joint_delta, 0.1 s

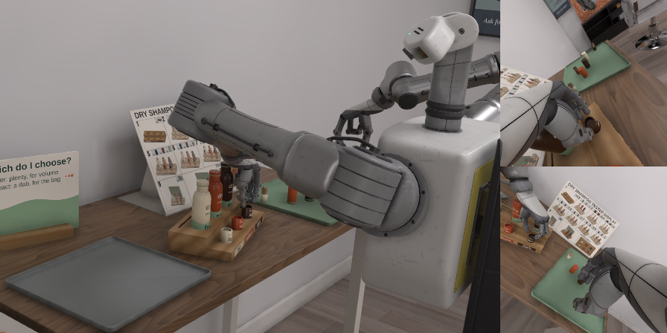R joints 59 127 -70 138 80 -36 41, 446 -502 1051, 0 0 -100, 100 1 0, 37, tips 14 24 134, 26 77 136, 7 78 136, -11 44 71. L joints 100 12 -97 78 101 -29 5, 616 -257 913, 0 -2 -100, -20 98 -2, 26, tips 15 -30 134, 26 -73 136, 6 -72 135, -12 -46 63. Torso joints 680. Base. Camera -295 1131 1497, 52 -80 -28, -82 -56 7

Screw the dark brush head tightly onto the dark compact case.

R500500500500500500500501t500500500i500501500m501500500r500500500 L510508514505508485498503t500502500i500499500m500498500r501501506 B500500500
